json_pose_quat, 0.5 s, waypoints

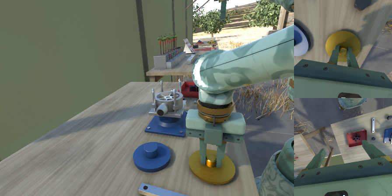R 399 -244 369, 0 0 -100, 0 100 0, 110. L 407 392 23, 1 0 -100, -100 -4 -1, 23. Base. Camera 401 707 309, 42 -84 -36, -91 -41 -11
{"right": {"position": [0.399, -0.244, 0.369], "rotation": [0.000, 0.000, 1.000, 0.000], "gripper": 0.110}, "left": {"position": [0.407, 0.392, 0.023], "rotation": [0.003, -0.722, 0.692, -0.001], "gripper": 0.023}, "base": [0.000, 0.000, 0.000]}

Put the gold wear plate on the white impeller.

{"right": {"rotation": [-0.001, 0.000, 1.000, 0.000]}, "left": {"position": [0.410, 0.388, 0.101], "rotation": [0.000, -0.720, 0.694, -0.001], "gripper": 0.000}}
